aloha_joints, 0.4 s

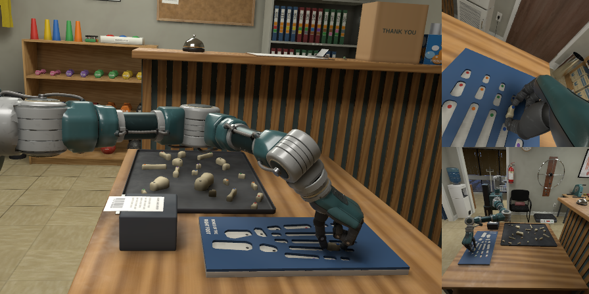R joints 84 63 93 95 -50 -81 -56, -61 -733 32, 20 -4 -98, -18 -98 0, 12, tips 15 29 125, 16 68 125, 7 45 66, -10 42 59, -22 40 54. Torso joints 506. Base. Camera -770 -388 413, 96 -15 -26, -14 -99 6
[1.462, 1.108, 1.629, 1.651, -0.872, -1.422, -0.979, 0.13, 0.015, 0.029, 0.125, 0.016, 0.068, 0.125, 0.007, 0.045, 0.066, -0.010, 0.042, 0.059, -0.022, 0.040, 0.054, 0.506, 0.000, 0.000, 0.000]

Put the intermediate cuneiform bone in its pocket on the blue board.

[1.462, 1.108, 1.629, 1.651, -0.872, -1.421, -0.978, 0.18, 0.015, 0.024, 0.125, 0.015, 0.069, 0.125, 0.007, 0.044, 0.072, -0.010, 0.043, 0.063, -0.022, 0.040, 0.056, 0.506, 0.000, 0.000, 0.000]
